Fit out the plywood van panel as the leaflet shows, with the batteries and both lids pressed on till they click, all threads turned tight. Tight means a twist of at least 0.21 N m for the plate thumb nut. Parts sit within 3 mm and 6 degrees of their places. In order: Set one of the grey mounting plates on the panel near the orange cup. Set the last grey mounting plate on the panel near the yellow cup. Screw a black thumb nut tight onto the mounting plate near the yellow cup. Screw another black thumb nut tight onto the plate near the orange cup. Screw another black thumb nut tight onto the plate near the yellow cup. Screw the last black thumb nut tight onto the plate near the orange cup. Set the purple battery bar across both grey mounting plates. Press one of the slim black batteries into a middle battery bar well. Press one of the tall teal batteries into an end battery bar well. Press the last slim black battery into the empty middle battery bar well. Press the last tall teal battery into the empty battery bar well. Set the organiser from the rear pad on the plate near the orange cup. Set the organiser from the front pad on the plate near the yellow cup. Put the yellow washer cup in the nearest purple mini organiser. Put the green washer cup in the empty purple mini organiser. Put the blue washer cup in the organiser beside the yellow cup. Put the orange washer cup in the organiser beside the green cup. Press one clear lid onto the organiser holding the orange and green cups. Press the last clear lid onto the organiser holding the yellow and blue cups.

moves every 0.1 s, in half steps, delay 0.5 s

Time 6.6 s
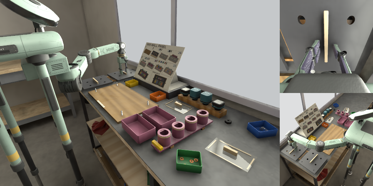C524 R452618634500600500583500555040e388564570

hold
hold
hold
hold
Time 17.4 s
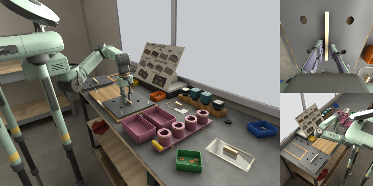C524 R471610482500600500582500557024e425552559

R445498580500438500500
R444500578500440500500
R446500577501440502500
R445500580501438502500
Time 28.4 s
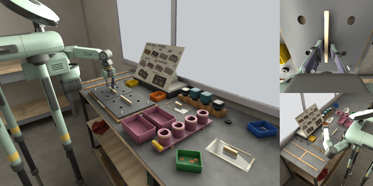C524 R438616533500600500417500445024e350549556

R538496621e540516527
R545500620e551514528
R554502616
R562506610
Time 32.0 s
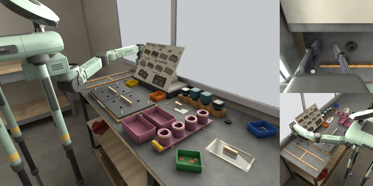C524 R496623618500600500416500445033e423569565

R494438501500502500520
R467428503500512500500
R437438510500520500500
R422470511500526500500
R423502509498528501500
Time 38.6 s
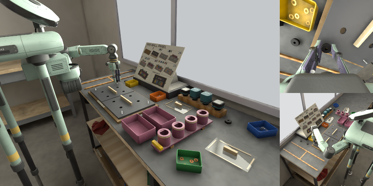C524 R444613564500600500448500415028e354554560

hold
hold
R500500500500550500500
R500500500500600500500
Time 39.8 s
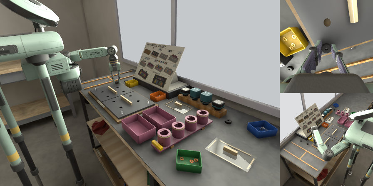C524 R444615564500600500400500502028e354565563

R505500502501618497500e499494498
R507500501499618498500
R506500499499618498500e502494499
R506500499499618498500
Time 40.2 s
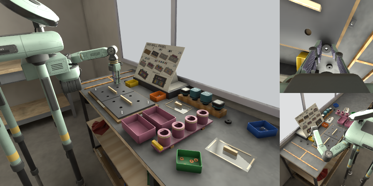C524 R443615564499600500439500579028e355568564

R506500498499620498500e502514504
R506500498499620498500e497496499
R506500498499620498500
R505500496499620498500e499494498
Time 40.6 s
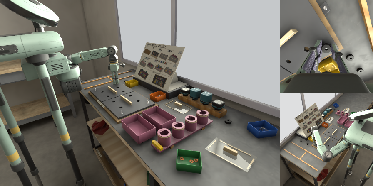C524 R443615565499600500523500597028e355567564

R505500496499620498500e499494498
R505500496497620499500
R503500497497618499500e500500500
R502500495499618498500e501492497
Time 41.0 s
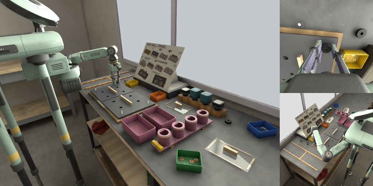C524 R444615565499600501590500543028e355568564

R502500495500618500500
R501500497500610500500
R501500497500570500500
R501500497498524501500
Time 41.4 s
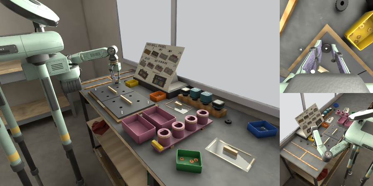C524 R444615565500600500590500456028e355568564

hold
hold
R499500498500498500510
R499500498500498500508
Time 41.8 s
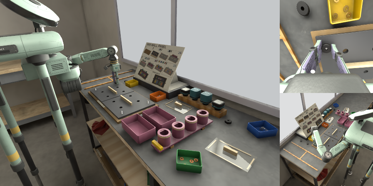C524 R444615565500600500537500407028e355572565

hold
hold
R500500500500492500500
R500500500500454500500
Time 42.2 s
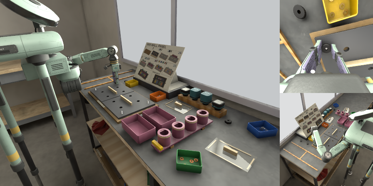C524 R444615565500600500535500406028e356572565

R500500500500412500500
R500500500500394500500
R500500500500390500500
R500500500499392498500e493462488
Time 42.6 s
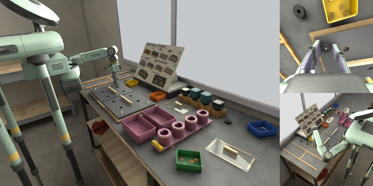C524 R444615564500600500537500407036e356572565

R500500500499390498500
R500498500500388500500
R500500500500390500500
R500500500500392500500
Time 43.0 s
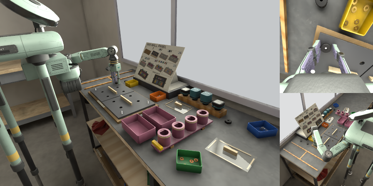C524 R444615564500600500590500456036e355566564

R500500500500388500500e500470489
R501500502500390500500e499494498
R500500500500390500500
R500500500500390500500e498504501
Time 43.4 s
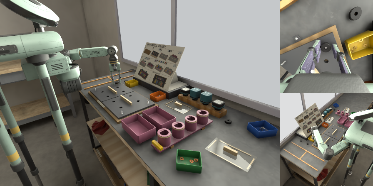C524 R444615564500600500589500546036e354557561

R500498500500390500500e498504501
R500500500500390500500e497510503
R500500500500390500500e498502501
R500500500500390500500e498502501
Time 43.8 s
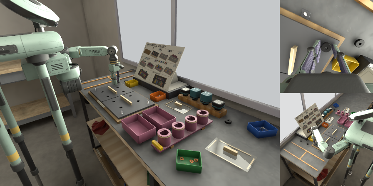C524 R444615565500600500536500593036e354553559

R500500500500390500500e500500500
R500500500500392500500e501494497
R500500500500388500500e500502500
R500500500500388500500
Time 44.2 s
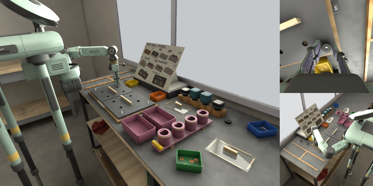C524 R444615564500600500455500589036e354554560

R500500500500390500500e501504502
R499500498500390500500e503502501
R500500500500398500500e500512504
R500500500500436500500e501518506
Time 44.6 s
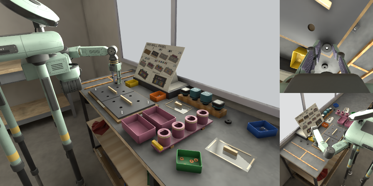C524 R444615565500600500404500527036e354554560

R500500500500478500500
R500500500
hold
R500500500500500500487
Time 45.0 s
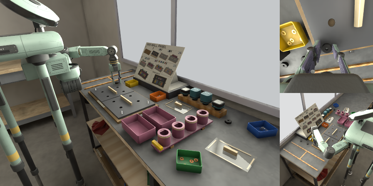C524 R444615564500600500414500449036e354554560

hold
hold
hold
hold
hold
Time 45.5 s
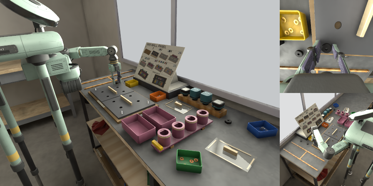C524 R444615564500600500420500441036e354556560

R503500501500500500493
hold
R501500502500508500500
R501500502500546500500
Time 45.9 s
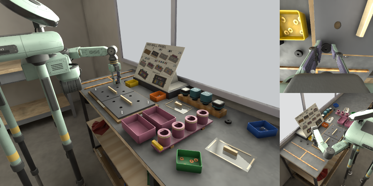C524 R444615564500600500420500440028e354556560

R503500501500588500500
R503500501500606500500
R503500501500610500500
R503500503500612500500e508542514
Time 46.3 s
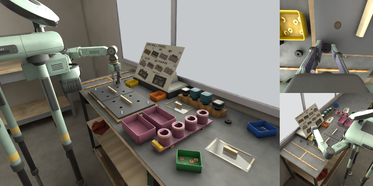C524 R444615564500600500419500441028e354556560

R503500503499612498500
R505500502499612498500
R504500500501614497500e500502500
R504500500501614497500
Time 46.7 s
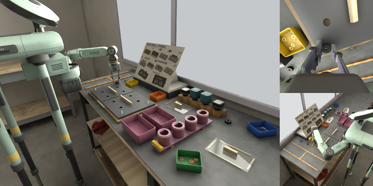C524 R444615564500600500400500500028e354562562

R506500499499614498500
R506500499499610498500e502494499
R506500499499610498500
R506500498499612498500e503510503
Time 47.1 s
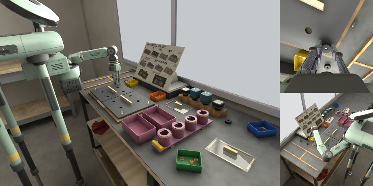C524 R444615564499600500433500574028e355568564

R506500498499612498500e499494498
R506500498499614498500
R505500496499610498500e501508502
R505500496497610499500e499488498
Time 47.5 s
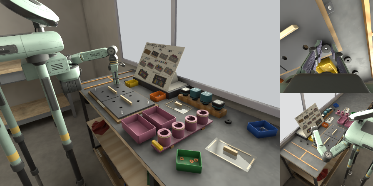C524 R444615565499600500510500599028e355568564

R505500496498612501500
R503500497500612500500e503510503
R503500497498612501500e497494499
R503500497498612501500
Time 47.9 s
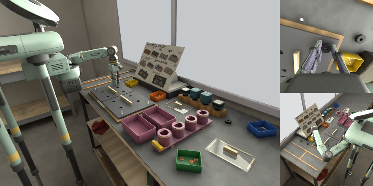C524 R444615565500600501581500559028e355569564

R501500497498612501500
R501500497498612501500e500498500
R501500497500604500500e498486496
R501500497500566500500
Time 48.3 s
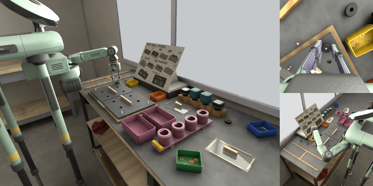C524 R444615565500600501598500481028e355568564

R501500497500524500500
hold
hold
R500500500500500500510
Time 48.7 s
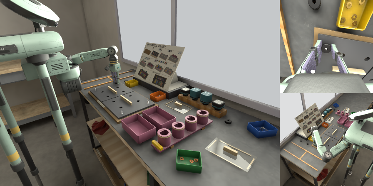C524 R444616565500600500544500410028e355568564

R500500500500498500509
R500500500500498500500
hold
R500500500500492500500
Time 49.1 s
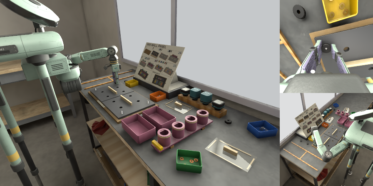C524 R444616565500600500534500406028e355569564

R500500500500454500500
R500500500500412500500
R500500500500394500500
R500500500500390500500
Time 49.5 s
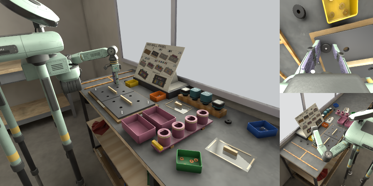C524 R444616564500600500535500406037e355569564

R500500500499390498500e494460487
R500500500499390498500
R500500500500390500500
R500500500500390500500
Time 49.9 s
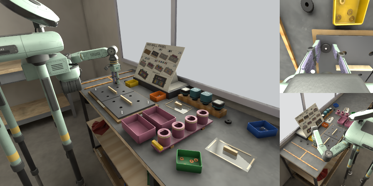C524 R444616564500600500579500438037e355564563

R500500500500388500500e498490496
R500498500500390500500e497500499
R500500500500388500500e499510503
R500500500500390500500e497498499
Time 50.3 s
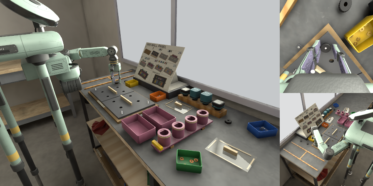C524 R444616564500600500599500516037e354556560

R500500500500390500500e498502501
R500500500500390500500e498502501
R500500500500390500500e499496498
R500500500500392500500e498502501
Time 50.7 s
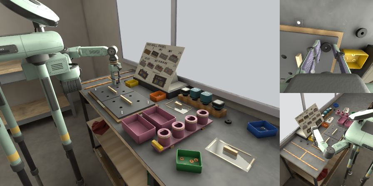C524 R444616565500600500563500578037e354554560

R500500500500392500500
R500500500500388500500e500500500
R500500500500388500500e498502501
R500500500500388500500e501504502
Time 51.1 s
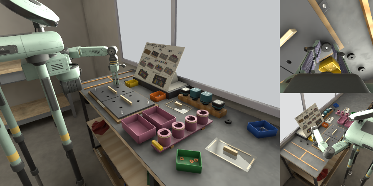C524 R444616564500600500473500596037e354554560

R500500500500388500500e500500500
R500500500500390500500e501506502
R500500500500388500500e498504501
R500500500500394500500
